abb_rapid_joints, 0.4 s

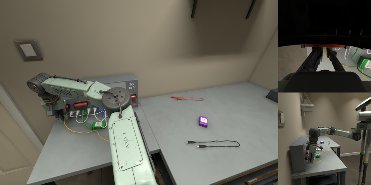R joints -25 104 -94 67 95 -86 59, 596 566 53, 18 11 -98, 53 -85 0, 10. Torso joints 566. Base. Camera 242 24 518, 82 23 -53, 27 -96 0
MoveAbsJ [-24.9,104.4,-94.1,66.9,94.5,-85.9,59.4], vmax, fine, tool0;
g_MoveTo 9.9;
Set_torso [566.2];
Set_base [0.0,0.0,0.0];

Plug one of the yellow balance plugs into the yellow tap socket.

MoveAbsJ [-20.6,106.8,-95.5,79.5,85.0,-78.8,69.3], vmax, fine, tool0;
g_MoveTo 0.2;
